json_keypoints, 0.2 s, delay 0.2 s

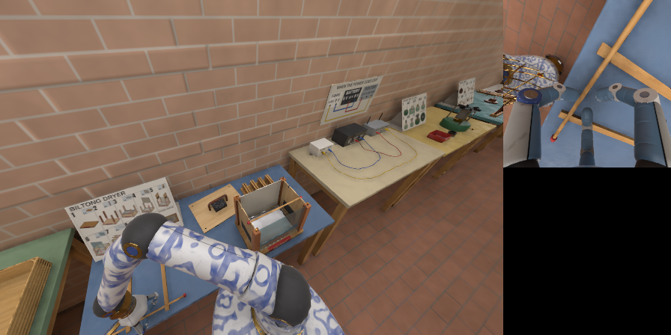R 300 432 744, 0 0 -100, 100 0 0, 28, tips 0 -22 133, 19 11 133, -19 11 133. Base. Camera 14 113 1616, 66 -35 -67, -47 -88 0
{"arm": {"points": [300.4, 432.2, 863.9, 276.0, 431.8, 743.9, 324.5, 431.7, 743.9], "thumb": [0.0, -21.8, 133.0], "index": [19.3, 11.4, 133.0], "middle": [-19.4, 11.3, 133.0]}, "base": [0.0, 0.0, 0.000]}

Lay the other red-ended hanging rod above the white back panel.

{"arm": {"points": [300.3, 431.6, 846.6, 275.9, 431.5, 726.6, 324.7, 431.4, 726.7], "index": [19.4, 11.4, 133.0], "middle": [-19.6, 11.1, 133.0]}, "base": [0.0, 0.1, 0.000]}
